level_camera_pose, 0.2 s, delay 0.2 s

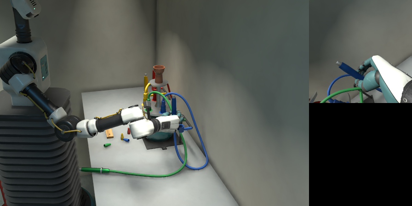R 95 653 1221, 24 14 96, 97 1 -24, 14, tips 14 30 124, 24 59 126, 7 61 125, -10 42 56, -22 42 51. Base. Camera 922, 0 44 90, 100 -1 0
R524663555524514596597501476014t500500500i500500500m500500500r500500500l500500500 B500500500

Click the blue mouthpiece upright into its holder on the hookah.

R532666555523512597597505476001t504529488i497484493m499487494r500500501
